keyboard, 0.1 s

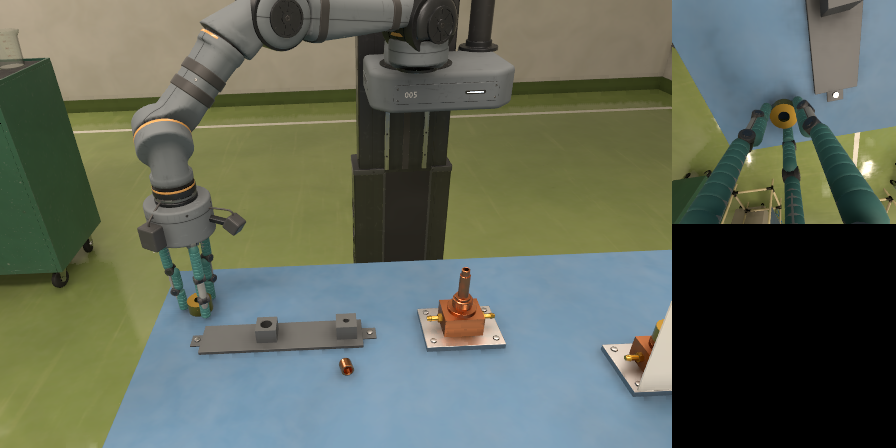R -252 536 673, 0 100 0, 53 0 -85, 40. Base. Camera 554, -2 50 86, 100 3 0

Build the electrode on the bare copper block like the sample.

> r5 x9
